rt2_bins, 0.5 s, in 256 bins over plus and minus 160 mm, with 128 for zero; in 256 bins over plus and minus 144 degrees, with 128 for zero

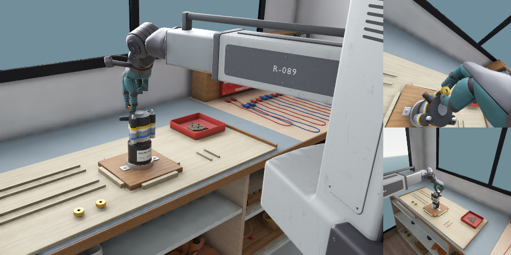R 657 339 198, -1 0 -100, 100 1 -1, 16, tips 13 32 121, 24 61 122, 6 64 123, -8 28 66, -17 31 57. Base. Camera -399 533 572, 87 -31 -38, -32 -95 3

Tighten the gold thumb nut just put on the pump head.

0 129 128 129 128 127 76 254 130 132 126 127 126 127 128 127 127 128 129 127 128 128 128 128 128 128
